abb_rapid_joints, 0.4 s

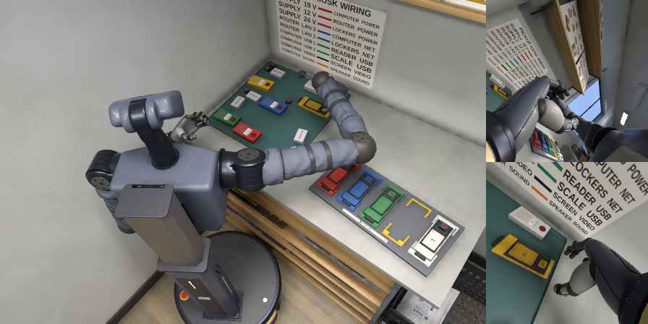R joints 69 76 -70 99 53 -72 63, 549 -493 93, -1 0 -100, 81 -59 -1, 68, tips 15 5 125, 24 88 126, 6 88 126, -10 41 66, -22 39 59. L joints -7 12 -22 137 110 -45 19, 268 -24 281, -52 -77 38, -85 41 -34, 52, tips 15 -14 124, 21 -80 125, 4 -80 125, -12 -81 122, -27 -83 109. Torso joints 619. Base. Camera -494 -379 1154, 57 17 -80, 9 -99 -15
T_ROB_R: MoveAbsJ [69.0,76.3,-70.2,99.0,52.9,-71.7,63.2], vmax, fine, tool0;
T_ROB_R: g_MoveTo 68.1;
T_ROB_R: Set_thumb [15.3,5.3,124.6];
T_ROB_R: Set_index [24.0,88.4,125.8];
T_ROB_R: Set_middle [6.3,88.2,125.5];
T_ROB_R: Set_ring [-9.8,40.5,66.2];
T_ROB_R: Set_little [-21.5,39.0,59.5];
T_ROB_L: MoveAbsJ [-6.8,12.0,-21.6,136.8,110.4,-45.2,18.5], vmax, fine, tool0;
T_ROB_L: g_MoveTo 51.9;
T_ROB_L: Set_thumb [15.1,-13.5,124.1];
T_ROB_L: Set_index [21.0,-80.5,125.4];
T_ROB_L: Set_middle [4.0,-80.3,125.1];
T_ROB_L: Set_ring [-12.5,-80.8,121.6];
T_ROB_L: Set_little [-27.4,-82.7,109.1];
Set_torso [619.1];
Set_base [0.0,0.0,0.0];

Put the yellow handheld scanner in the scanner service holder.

T_ROB_R: MoveAbsJ [70.3,64.5,-74.7,93.2,47.3,-72.6,68.7], vmax, fine, tool0;
T_ROB_R: g_MoveTo 68.4;
T_ROB_R: Set_thumb [15.2,5.4,124.6];
T_ROB_R: Set_index [24.0,88.6,125.8];
T_ROB_R: Set_middle [6.2,88.4,125.6];
T_ROB_R: Set_ring [-9.9,40.8,65.7];
T_ROB_R: Set_little [-21.3,38.9,59.5];
T_ROB_L: MoveAbsJ [-6.7,12.0,-21.7,136.9,110.3,-45.2,18.6], vmax, fine, tool0;
T_ROB_L: Set_thumb [15.2,-12.8,124.0];
T_ROB_L: Set_index [21.0,-80.4,125.0];
T_ROB_L: Set_middle [4.0,-80.2,124.8];
T_ROB_L: Set_ring [-12.5,-80.5,121.6];
T_ROB_L: Set_little [-28.0,-83.5,109.7];
